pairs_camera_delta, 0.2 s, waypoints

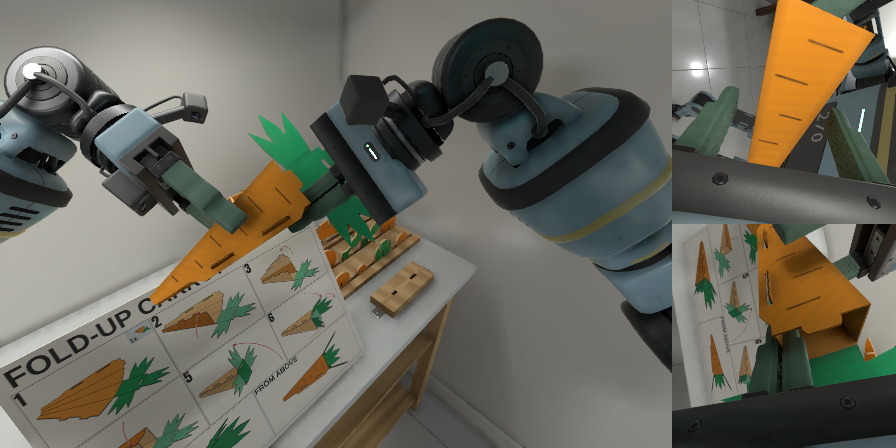R -40 -7 338, -74 55 39, -56 -82 9, 1. L -101 5 318, 78 62 -1, 20 -27 -94, 73. Base. Camera 1352, 0 -81 -59

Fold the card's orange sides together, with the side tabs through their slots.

R: rotation rx=+0.0 ry=+0.1 rz=+0.0 grip=-1 | L: position x=+0 y=+0 z=+0 rotation rx=+0.0 ry=-0.1 rz=+0.1 grip=+16 | base forward=+0 left=+0 turn_left=+0.0
